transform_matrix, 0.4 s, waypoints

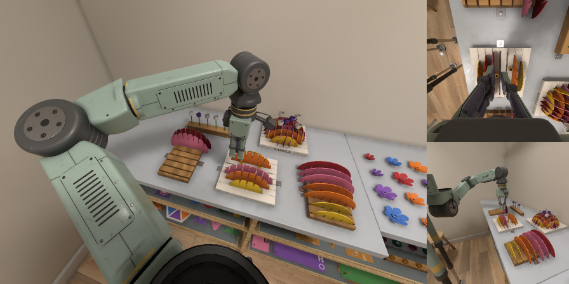R 591 -101 127, -1 0 -100, 93 -36 0, 13. Base. Camera 238 -5 514, 72 -4 -70, -6 -100 0
matrix: 0.359 0.933 -0.007 0.591 0.933 -0.359 -0.004 -0.101 -0.007 -0.005 -1.000 0.127; gripper: 0.013
base: 0.000 0.000 0.000

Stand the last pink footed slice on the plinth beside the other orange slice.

matrix: 0.358 0.934 -0.002 0.685 0.934 -0.358 -0.003 0.018 -0.003 -0.001 -1.000 0.127; gripper: 0.014
